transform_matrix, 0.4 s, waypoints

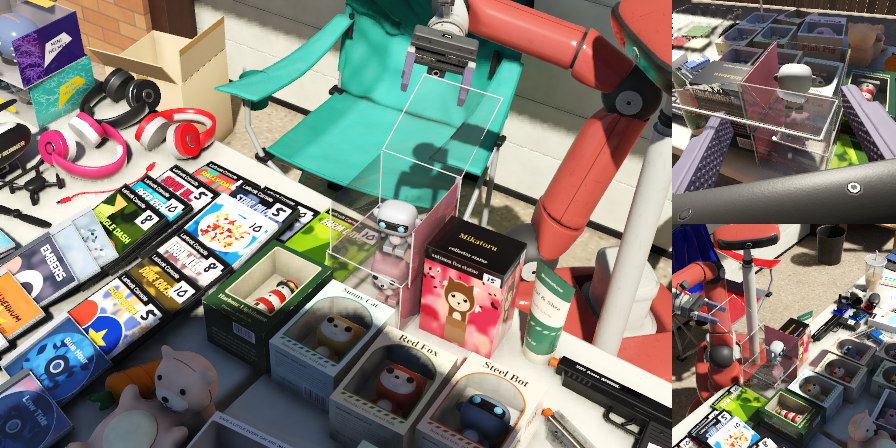R 288 16 1029, 38 90 -23, 92 -34 19, 84. Camera 648 1192 1756, -13 -76 -64, -99 17 0
matrix: -0.090 0.922 0.376 0.288 0.283 -0.339 0.897 0.016 0.955 0.187 -0.231 1.029; gripper: 0.084

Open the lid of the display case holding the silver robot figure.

matrix: -0.050 0.913 0.406 0.274 0.350 -0.365 0.863 0.002 0.936 0.185 -0.301 0.976; gripper: 0.092
